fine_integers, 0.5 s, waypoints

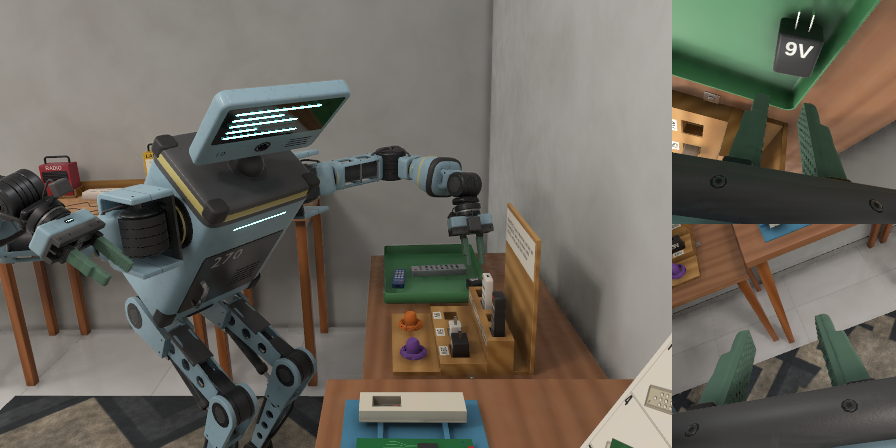R 336 -448 320, 73 32 -60, 40 -92 1, 50. L 550 433 92, 31 -28 -91, 71 71 2, 25. Base. Camera 1185 -879 643, -62 73 -29, 77 63 -5
33562,-44845,31964,-26036,-5535,-13034,5015,55031,43268,9230,10520,25198,-2057,2529,0,0,0

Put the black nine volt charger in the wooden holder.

33564,-44859,31953,-26042,-5535,-13029,5015,54910,43773,9089,10242,25342,-2355,2529,4,8,0
